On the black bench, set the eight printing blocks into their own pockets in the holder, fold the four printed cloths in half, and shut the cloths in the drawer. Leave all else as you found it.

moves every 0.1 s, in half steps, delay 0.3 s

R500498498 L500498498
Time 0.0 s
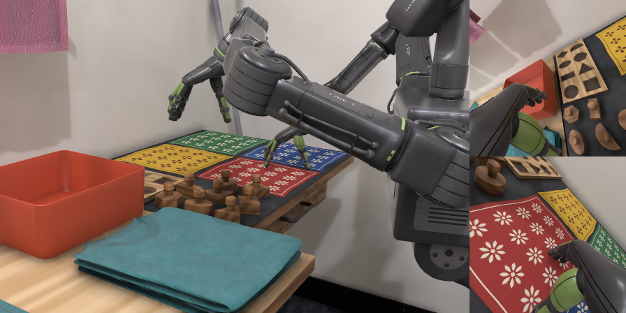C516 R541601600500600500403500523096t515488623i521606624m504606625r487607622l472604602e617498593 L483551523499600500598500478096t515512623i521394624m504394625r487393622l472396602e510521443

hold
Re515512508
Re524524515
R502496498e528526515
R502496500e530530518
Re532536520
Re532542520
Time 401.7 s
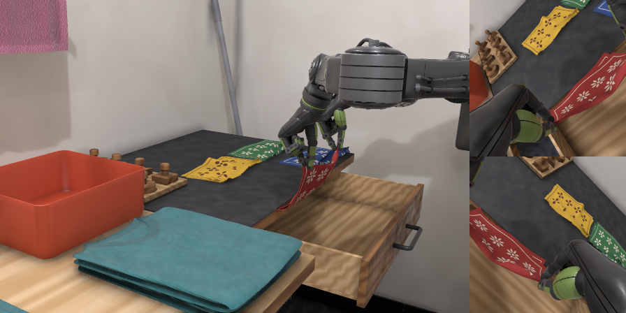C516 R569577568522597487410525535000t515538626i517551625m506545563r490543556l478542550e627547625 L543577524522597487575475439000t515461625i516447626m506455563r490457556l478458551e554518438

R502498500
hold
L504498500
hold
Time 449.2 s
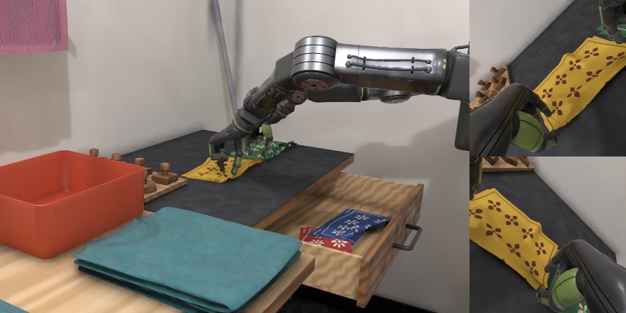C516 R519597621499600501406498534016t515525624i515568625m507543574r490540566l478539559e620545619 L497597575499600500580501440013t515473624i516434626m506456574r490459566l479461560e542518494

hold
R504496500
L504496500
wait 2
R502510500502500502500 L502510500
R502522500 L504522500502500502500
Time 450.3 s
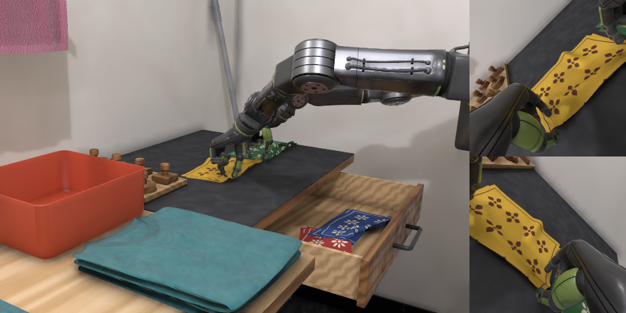C516 R519600621498600502406497534016t515525624i515568625m507543574r490540566l478539559e621546618 L498600576498600501580502440013t515473624i516434626m506456574r490459566l479461560e542520495

hold
Li499500500
Rt500506500i500496500 Lt500495500i500505500
R502502500498500496500 L500502500498500498500
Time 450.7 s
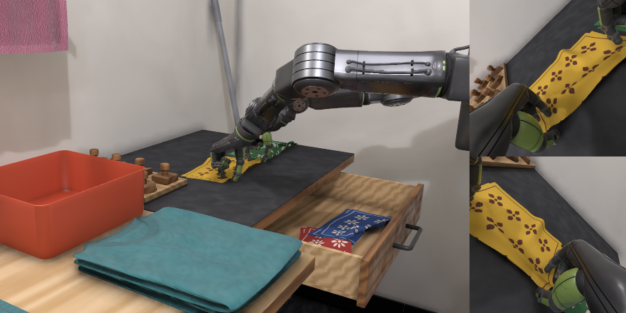C516 R519602621496600502406495534016t515525624i515568625m507543574r490540566l478539559e621547618 L498603576497600502580504440013t515473624i515434626m506456574r490459566l479461560e542522495

R502502500497500494500i500496500 L500500500i501506500
Rt500507499i500496500 L502502500498500498500t500495500i501507500
Rt500505500i500496500 L502502498t500496500i501507500
Rt500504500i500496500 Lt500496500i501508499
R504502500t500504500i501495500 Lt500495500i501510499
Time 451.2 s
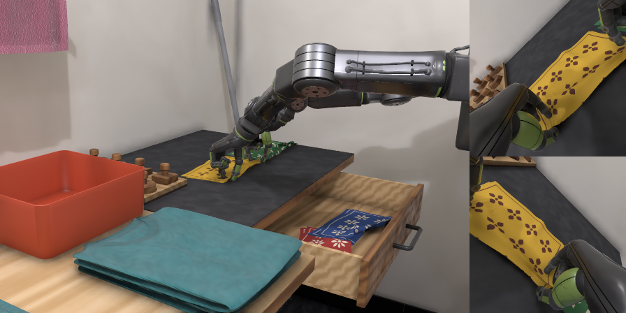C516 R519602621499600501406498534011t515528625i515565625m507543574r490540566l478539559e620546617 L498602576498600502580503440007t515469624i515437626m506456574r490459566l479461560e542522496

Rt500505500i501494500 Lt500495500
Ri501493500 Lt500495500i501504499
Rt500504500i501492499 Lt500495500
Rt500505500i500497499 Lt500494500i500501499
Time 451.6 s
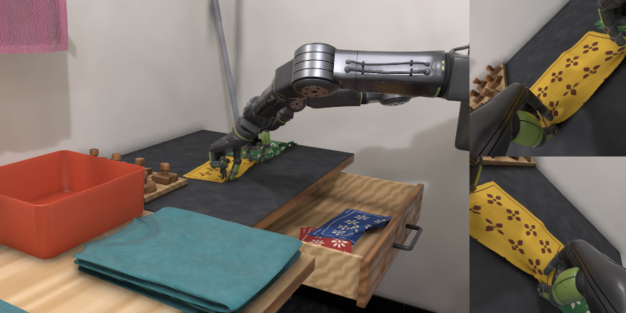C516 R519602621498600501406498534005t515534624i515563626m507543574r490540566l478539559e619546617 L497602576498600501580502439000t515464625i516442627m506456574r490459566l479461560e542522496

Rt500505500 Li500502499
Rt500505500 Lt500492497i501511497m500501499r500500499l500500499
Rt500507499 Lt501486494i503518494m500500497r500500497l500500497
Lt502481492i504522491
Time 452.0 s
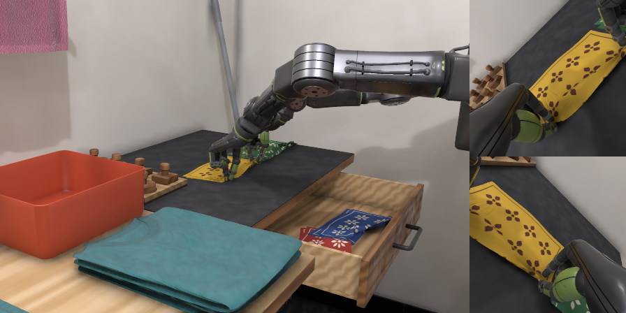C516 R519602621498600501406498534000t515538625i516559626m507543574r490540566l478539559e619546617 L497602576498600501580502440000t515460625i516445626m506456575r490459566l479461560e542522496

Rt499506499 Li504521492m500500497r500500497l501500497
Rt500505498i501492498 Lt502481493m500500497r500500497
Rt500511495i502486495m500500497r500500497l501500498 Lm500500497l501499498
Rt501516493i503481493 Lm500500497r500500497l500500498
